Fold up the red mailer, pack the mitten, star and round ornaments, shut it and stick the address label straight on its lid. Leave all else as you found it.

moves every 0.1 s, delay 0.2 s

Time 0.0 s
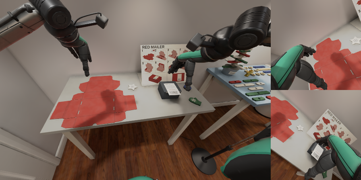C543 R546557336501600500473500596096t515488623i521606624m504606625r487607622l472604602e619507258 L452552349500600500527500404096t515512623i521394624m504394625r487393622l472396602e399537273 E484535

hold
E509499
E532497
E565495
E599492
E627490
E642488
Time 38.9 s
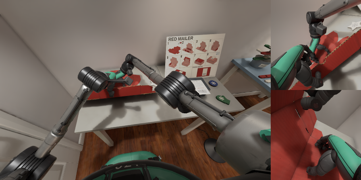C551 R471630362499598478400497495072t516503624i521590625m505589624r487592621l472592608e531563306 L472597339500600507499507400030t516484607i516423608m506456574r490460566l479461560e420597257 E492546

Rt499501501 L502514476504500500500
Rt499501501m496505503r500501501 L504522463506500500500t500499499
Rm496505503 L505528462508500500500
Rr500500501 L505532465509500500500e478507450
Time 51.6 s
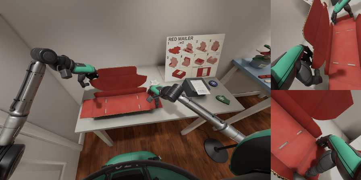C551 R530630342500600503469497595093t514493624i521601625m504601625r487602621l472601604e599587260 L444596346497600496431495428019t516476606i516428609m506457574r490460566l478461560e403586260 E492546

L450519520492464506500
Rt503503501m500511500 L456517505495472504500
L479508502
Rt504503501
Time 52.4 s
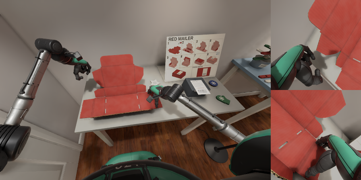C551 R530631342500600503469497595093t515493624i521601625m504601625r487602621l472601604e599587260 L428600359494598481470480407019t517477606i517429608m506457574r490460566l478461560e406579272 E492546

hold
Rt504502501 L501503503
hold
Rm500511499
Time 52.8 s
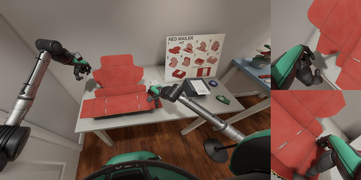C551 R530631342500600503469497595093t515493624i521601625m504601625r487602621l472601604e599587260 L428601359494598481470480407019t517477606i517429608m506457574r490460566l478461560e406579271 E492546

hold
R501516499 L500499502
R501508499498500500500m500508500e495497495 L500491502e502492500
R501498499m500506501e492491492 L500482502e503481499
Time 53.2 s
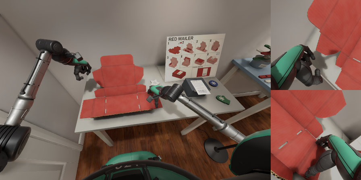C551 R530631342500600502469498595096t515492624i521601625m504605624r487602621l472601604e599587260 L428601359494598481470480407019t517477606i517429608m506457574r490460566l478461560e406579271 E492546

R500486500t503501500m500504501e490485492 L500474502e503473499
R499476499t499505501i500496501m500492501e491483494 L500473500e502472499
R499475499t497511502i500493502m500489501e493482495 L500476499e502474498
R500479499t497497499i500501500m500497500e493482495 L500480499e503476497
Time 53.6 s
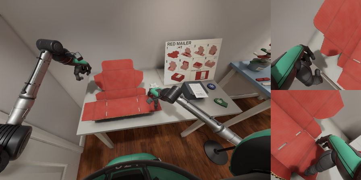C550 R530634344500600501469499595096t518495625i521601625m504611625r487602621l472601604e597591259 L428599361494598480470479407019t517477606i517429608m506457574r490460566l478461560e406580273 E492546

R500485500i500503499e492483494 L501486500e503478496
R500493500499500500500i500504499m500499499e492489494 Le503485496
R500499500e495497496
Rm500497500
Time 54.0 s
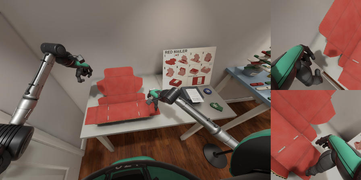C549 R530635347500600501469499595093t515494625i521600626m504605626r487602621l472601604e594593260 L428601364494598480470479407019t517477606i517429608m506457574r490460566l478461560e407579275 E492546

hold
R500499500
hold
Rm500496500
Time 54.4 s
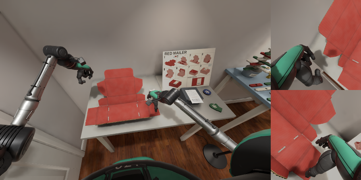C549 R530636347500600500468500595094t515493624i521601626m504601625r487602621l472601604e592594259 L428603364494598480470479407019t517477606i517429608m506457574r490460566l478461560e407579275 E492546

Rt501498500i498502499m500480495r500485500l501495502
Rt501497499i496503498m500455479r501456489l502473505
Rt500496499i495504498m502450457r502444465l506444489
Rm502468459r502458451l507445461
Rm502488476r502483462l505470453 L500500500
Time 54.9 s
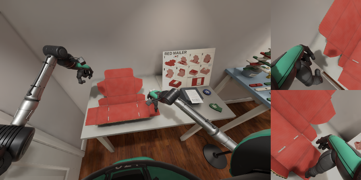C549 R530636347500600500468500595083t515491624i519602625m504576619r488581620l473591608e592594259 L428602364494598480470479407019t517477606i517429608m506457574r490460566l478461560e407579275 E492546

Rl501495469
Rm500499495l500501491
Rr500500498l501500498
Rr500500498l500500498
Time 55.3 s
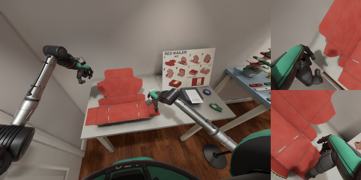C549 R530636347500600500469500595072t515488623i515605623m506544579r490540571l479538563e592594259 L428602365494598480470479407019t517477606i517429608m506457574r490460566l478461560e407579275 E492546

Rr500500498
Rr500500498
Rr500500498
R500499501t500502501i499492502 L501501497t500502500i500498500
R500498509495501503500t500507501i499488502 L507509480503507498500t499507501i499492500
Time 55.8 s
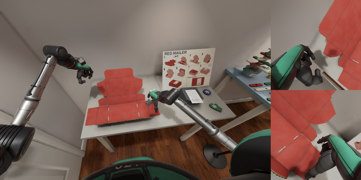C549 R530636347500600500468500595071t515488623i515605623m506544575r490540568l479539560e592594259 L428602365494598480470479407019t517477606i517429608m506457574r490460566l478461560e407579275 E492546

R501495518489501506500t500512501 L514518460506514496500t498513508i498487508
R501493524485501507500t500512501i500494500 L518524447507519495500t499514514i499487515
R500492524485501507500t500506502i500494501m500500499r500501499l500501499 L520525445508520495500t499511514i500493513
R500493524485502508500t500494499i500499500 L524526448507523495500i501497506
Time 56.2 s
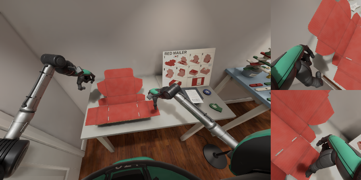C549 R530635351494599490469508595058t515496624i515594625m506544575r490540567l479538560e591593263 L431607354495599487458486410034t516487612i515419614m506457574r490460566l478461560e404584267 E492546

R501493524485502508500t500496498 L530527455506527495500i500498502
R501494525485502508500 L540526473504532496500
R501494525485502507500 L549526493502535497500t500501500
R500497523485502507500t500503500 L552526507500536499500
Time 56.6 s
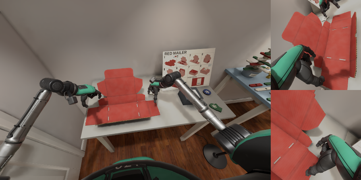C549 R530632360483594469470525592056t515497625i515592626m506544574r490541566l479539559e585591276 L441618336498600498430497429045t515495623i515412624m506457574r490460566l478461560e399590246 E492546

R499500520486501507500t500508501i501492501 L549528511500534500500
R497506511489501506500t501521501i502479500m500500497r500500497l500500498 L536532509500524500500
R495511500494501504500t500499500i500501500m500500501r500499500l500500501 L521537504500513499500
R494515492t500495499m500500501r500500501 L509540500
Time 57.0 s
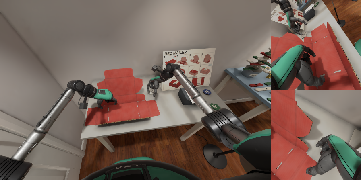C549 R529631368472583451468540586047t515503625i515587626m506544574r490541566l479539559e576586289 L462629337498600500405498470047t515496623i515411624m506457574r490460566l478461560e406592255 E492546

R495515489i499513499 L504539499
R496510493500500500500 L502531500501500500500
L500521500
R500500500 L500515500
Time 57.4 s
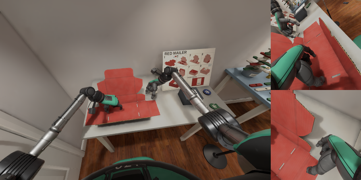C549 R527637365470580449467542585050t515502625i515591626m506544574r490540566l478539560e574587290 L466645338499600499403499477047t515496623i515411624m506457574r490460566l478461560e413594258 E492546

R499500499 L499515500
R488502496 L498516499t498500500i499498500
R475505493
R478499486 Lt498499500i499497500
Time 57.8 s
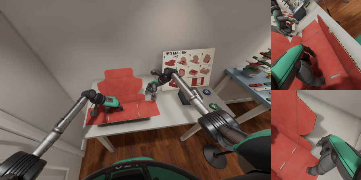C548 R526637365470580448467542585051t515502624i515592625m506544574r490540566l478539560e573588290 L466648340500600501403500477046t515496623i516413624m506457574r490460566l478461560e414595259 E492546

R489490480 Li499497501
R495484476499500501500
R493484476499500503500 Li498497501
R486488478500501506500 Li498496501
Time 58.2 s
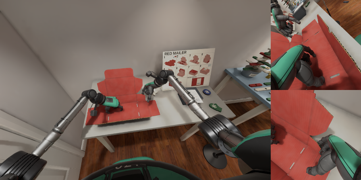C548 R519635358470580449468542585051t515502624i514593625m506544574r490540566l478539560e573591286 L466648339500600501403500477046t515496623i516412623m506457574r490460566l478461560e414595259 E492546

R480494481502502508500i501498501
R475502484503503509500i501497501 Lt497499500i498495500
R473509488504503509500
R474516493504503509500 Li498494500
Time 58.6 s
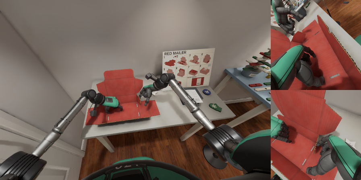C548 R513631349462579451466537586052t515502624i514594625m506544574r490540566l478539560e577594278 L466648339501600501403501478046t515496623i515413624m506457574r490460566l478461560e414595259 E492546

R477518498503503508500
R495510500500501502500i501500500
R516498501497498495500
R530492507495496491500i501501499 Li498494499
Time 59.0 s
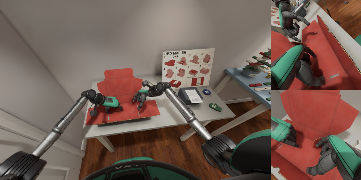C548 R503636346452577457466529590050t515502624i515590626m506544574r490540566l478539560e574599271 L466648339501600501403501478046t514495623i515412624m506457574r490460566l478461560e414595259 E492546

R532491515495496490500 Lt497499500i498493499
R530481516501499489500i500502500
R527471510510503489500i499501500
R523477490521508491500
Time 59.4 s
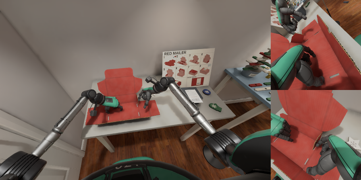C548 R514633348463579451466537586050t515502624i516591625m506544574r490540566l478539560e577596275 L466648339500600501403500478046t514495623i515412624m506457574r490460566l478461560e414595259 E492546

R520493470530512494500e544500434 Lt497499500i498493500
R514509457533512496500e540498417
R507519457531511497500 Li498493500
R497529468520507498500
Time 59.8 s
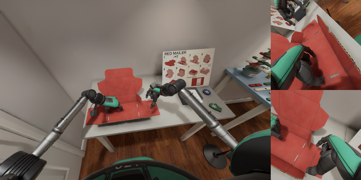C548 R524626342470594485481510598051t515502624i515592625m506544574r490540566l478539560e590594263 L466648339500600501403500478045t514495623i515411624m506457574r490460566l478461560e414595259 E492546

R490535482509503499500
R488525505502504500500
R490507524500507500500 Li499493500
R490493532499511501500
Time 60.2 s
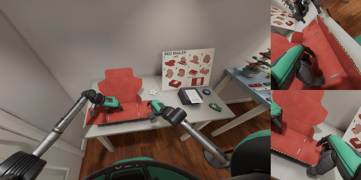C548 R523638332473596511490486599051t515502624i515592625m506544574r490540566l478539560e592595237 L466648340500600501403500478045t514494623i515411624m506457574r490460566l478461560e414595259 E492546

R487489528499514503500
R482491520500515506500 Li498492500
R478495514501515508500
R476502507501515509500e469508495 Lt497500501
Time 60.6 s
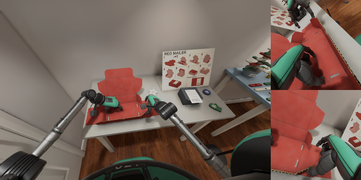C548 R518635342472595515506487599052t513501624i515592625m506544574r490540566l478539560e581601241 L466648339500600501403500477045t515495623i515412624m506457574r490460566l478461560e414595259 E492546

R476508502501514509500t503502500e477505494
R478511495501510509500e485502490
R479511490501504509500t503500500 Li498491499
R493506497500500503500 Lt497500500
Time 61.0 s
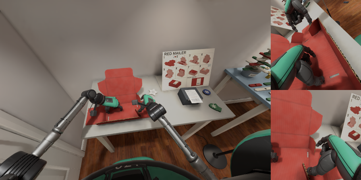C548 R509636344464590523527487595050t514503624i515592625m506544574r490540566l478539560e568605240 L466648340500600501403500477046t515495624i515412624m506457574r490460566l478461560e414595259 E492546

R510499511499498495500
R520487513498494492500t501498500 Li499492499
R519477505498491494500t500498500 Lt497501500
R517472498499490495500t499498500
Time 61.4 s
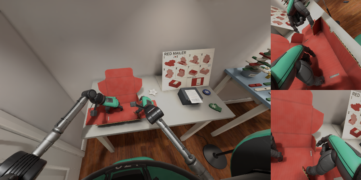C548 R508636344463590523527487595050t516503624i515592625m506544574r490540566l478539560e567605239 L466648340500600501403500477046t515495623i514410624m506457574r490460566l478461560e414595260 E492546

R516472496499490495500t499499500 Li499493499
R511480498499492497500t499500500
R504492501 Lt497501500i500494499
Li500495499
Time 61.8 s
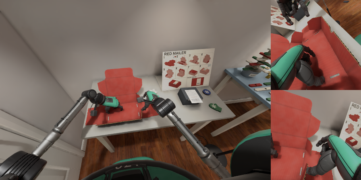C548 R515625342467593517513486598051t516501624i515592625m506544574r490540566l478539560e577603244 L466648340500600501403500477047t515495623i514409624m506457574r490460566l478461560e414595259 E492546

hold
Li500496500
hold
R499501503
R499502505 Lt497501500i500497500
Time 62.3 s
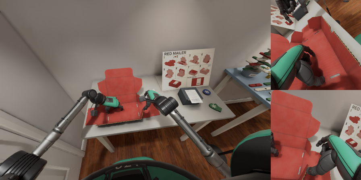C548 R516624342467593516511487599051t515501624i515592625m506544574r490540566l478539560e580602244 L466648340499600501403499477048t515496623i515409623m506457574r490460566l478461560e414595259 E492546

R499502505 Li501497501
hold
Li501498501
Lt497501500
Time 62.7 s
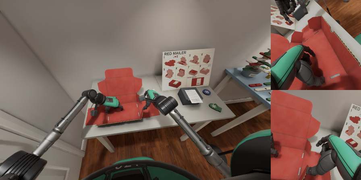C548 R516624343467593516511487599051t515501624i515592625m506544574r490540566l478539560e579602245 L466648340499600501403500477048t515496623i515409623m506457574r490460566l478461560e414595259 E492546

Rt500501500i500498500
R505502502501490497500t500504498i500492491 Li500499500
R513504502503475492500t500509492i501487483
R520505503504465489500t500513483i501490484 Li500499501
R521506502504462489500i500498493
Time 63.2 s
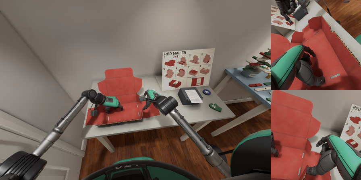C548 R516624343467593515506486599047t516503624i515587624m506544574r490540566l478539560e582601245 L466648340500600501403500477048t516496623i515409624m506457574r490460566l478461560e414595259 E492546

R519506503504461490500t499503492i500499498 Lt497500501i500499501
R518508504504461491500t499499500l501500499 Li500499500
R518511507504461492500t500503501i501494498m500500499r500500498l501500498 Li500499500
R517513510504461493500t500501500i500501500m500500501r500499500l500499500 Lt497499500
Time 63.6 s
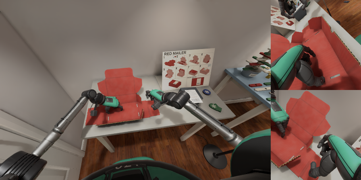C548 R524626342477597507455484588030t516516608i516578609m506544574r490540566l478539560e603586256 L466648340500600501403500477048t515496623i515410624m506457574r490460566l478461560e414595259 E492546

R516516513504461495500t501501498i500501500e495494525
R513518514503461496500t501500498m500500501r500500501l500500501e484508524 Lt498499500
R511523514503460497500
R511527515503460498500 Lt498498500
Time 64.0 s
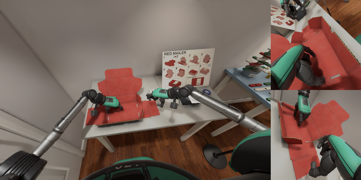C548 R532631345486599503415487551029t515517608i516577608m506543575r490540566l479539560e608575268 L466648340500600501403500477048t515497624i515410624m506457574r490460566l478461560e414595259 E492546

R508535512502469498500
R503541507501482499500 Li501500500
R500537503501492499500 Lt498497500
R499524502
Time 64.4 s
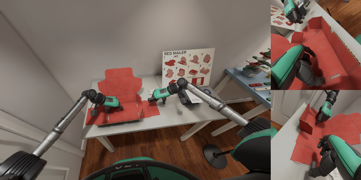C548 R536642349488599500401488501028t516517607i516577608m506544575r490540566l479539560e597581279 L466648340500600501403500477048t516496623i515410624m506457574r490460566l478461560e414595259 E492546

R499512502500500499500 Li500501501
L498516498t498497501
Lt498497501i500502501
Rt499499500 Lt498496501
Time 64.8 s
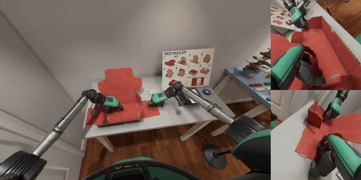C548 R536652350489599500401489494028t516517607i516577608m506544575r490540566l479539560e592584281 L466648340499600501403500477048t516496623i515409623m506457574r490460566l478461560e414595259 E492546

hold
R497503501
R492502500 Lt498495500i500502500
R488502499
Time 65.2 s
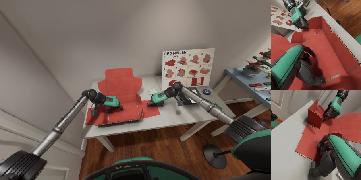C548 R536652350490599500401490494028t516517607i516577608m506544575r490540566l479539560e592584281 L466648340499600501403500477048t516496624i515410624m506457574r490460566l478461560e414595259 E492546

R487502499
R488502499t501501500 Lt498494500i500502501
hold
Rt501504499 Lt499493500
